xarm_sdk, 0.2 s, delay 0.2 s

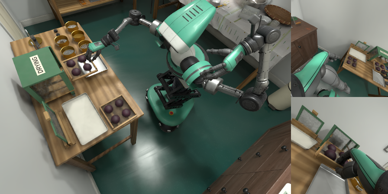R 678 -212 114, 49 8 -87, 86 13 49, 4, tips 14 39 124, 24 57 126, 7 58 126, -10 43 56, -21 39 53. L 244 286 432, 45 -63 -63, -65 -72 24, 96, tips 15 12 123, 21 -106 124, 4 -106 125, -13 -107 122, -28 -104 102. Base. Camera 699 576 891, -27 -43 -86, -91 41 8
right.set_servo_cartesian([678.3, -212.3, 113.6, 150.5, -0.3, 98.5])
right.set_gripper_position(33)
right.move_thumb(14.4, 38.6, 123.7)
right.move_index(23.8, 57.0, 125.8)
right.move_middle(6.8, 57.7, 126.3)
right.move_ring(-10.0, 43.4, 55.8)
right.move_little(-21.0, 39.0, 53.0)
left.set_servo_cartesian([244.3, 285.7, 432.2, 159.3, -47.4, -26.9])
left.set_gripper_position(850)
left.move_thumb(15.0, 12.0, 123.1)
left.move_index(21.1, -105.7, 124.2)
left.move_middle(3.9, -106.2, 125.3)
left.move_ring(-12.6, -106.9, 121.5)
left.move_little(-28.2, -104.4, 102.2)
base.move(0.0, 0.0, 0.0)

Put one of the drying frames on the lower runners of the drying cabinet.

right.set_servo_cartesian([701.5, -208.4, 113.1, 149.5, -0.3, 97.8])
right.set_gripper_position(0)
right.move_thumb(16.6, 52.9, 118.7)
right.move_index(22.2, 46.1, 121.8)
right.move_middle(5.7, 46.4, 120.2)
right.move_ring(-10.1, 43.6, 55.4)
right.move_little(-20.5, 38.9, 53.2)
left.set_servo_cartesian([244.0, 286.0, 432.3, 159.3, -47.5, -26.9])
